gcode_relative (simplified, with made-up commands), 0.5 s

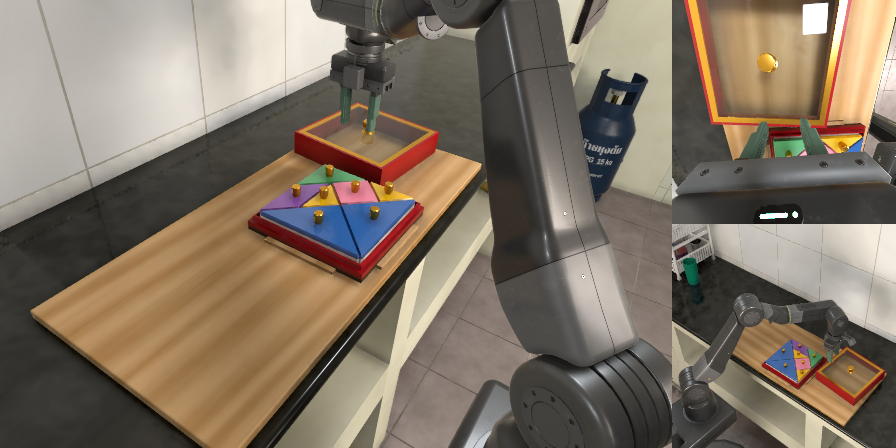R 576 -360 128, 0 1 -100, -100 -7 0, 46. Base. Camera 131 382 521, 43 -67 -60, -81 -58 6

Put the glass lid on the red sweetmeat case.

G91 G1 X21.4 Y-77.0 Z-13.6 A-0.2 B0.4 C4.9 S45.6
